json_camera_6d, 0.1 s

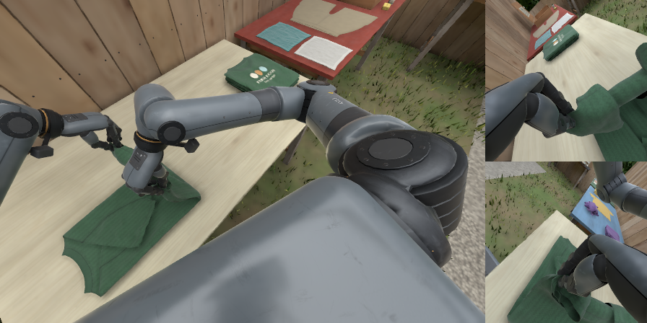R -217 70 458, 0 49 87, -65 67 -37, 0, tips 14 38 123, 24 51 125, 6 53 125, -13 47 121. L -383 -52 524, -1 48 88, -57 71 -40, 1, tips 16 -34 124, 24 -50 125, 6 -53 125, -13 -48 121. Base. Camera 1450, 0 -49 -87
{"right": {"position": [-0.217, 0.070, 0.458], "rotation": [0.762, 0.566, -0.314, -0.648, 0.666, -0.370], "gripper": 0.000, "thumb": [0.014, 0.038, 0.123], "index": [0.024, 0.051, 0.125], "middle": [0.006, 0.053, 0.125], "ring": [-0.013, 0.047, 0.121]}, "left": {"position": [-0.383, -0.052, 0.524], "rotation": [0.820, 0.506, -0.267, -0.572, 0.715, -0.403], "gripper": 0.001, "thumb": [0.016, -0.034, 0.124], "index": [0.024, -0.050, 0.125], "middle": [0.006, -0.053, 0.125], "ring": [-0.013, -0.048, 0.121]}, "base": [0.000, 0.000, 0.000]}

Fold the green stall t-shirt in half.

{"right": {"position": [-0.235, 0.089, 0.448], "rotation": [0.762, 0.568, -0.312, -0.648, 0.664, -0.373], "gripper": 0.000, "thumb": [0.021, 0.072, 0.106], "index": [0.022, 0.030, 0.115], "middle": [0.006, 0.042, 0.120], "ring": [-0.013, 0.047, 0.121]}, "left": {"position": [-0.402, -0.033, 0.514], "rotation": [0.816, 0.509, -0.274, -0.578, 0.709, -0.403], "gripper": 0.000, "thumb": [0.022, -0.070, 0.107], "index": [0.022, -0.029, 0.115], "middle": [0.006, -0.041, 0.119], "ring": [-0.012, -0.047, 0.121]}, "base": [0.000, 0.000, 0.000]}
